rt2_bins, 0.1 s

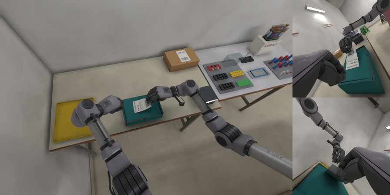R 662 -5 938, 23 76 -61, 18 59 79, 0, tips 15 43 124, 21 53 125, 5 53 124, -11 49 120, -29 51 109. L 700 159 952, 11 -36 -93, -14 92 -38, 0, tips 14 -41 124, 21 -51 125, 5 -50 125, -11 -51 122, -29 -52 109. Base. Camera 386 223 1634, 39 -29 -88, -51 -86 5

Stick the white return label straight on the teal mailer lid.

0 128 127 124 128 128 128 255 128 128 128 128 128 128 128 128 128 128 128 128 128 128 128 125 118 126 139 132 128 254 128 128 128 128 128 128 128 128 128 128 128 128 128 128 128 128 128 128
